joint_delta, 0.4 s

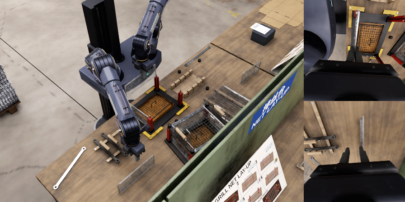R joints 11 48 -20 53 -4 73 68, 586 -437 139, 0 1 -100, 100 -2 0, 30. L joints -43 32 15 105 -21 63 -20, 288 -79 207, 0 0 -100, 100 0 0, 4. Torso joints 532. Base. Camera 1244 -926 1430, -48 46 -75, 71 70 -4

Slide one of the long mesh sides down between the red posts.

L501522491520487459512496 B500500500
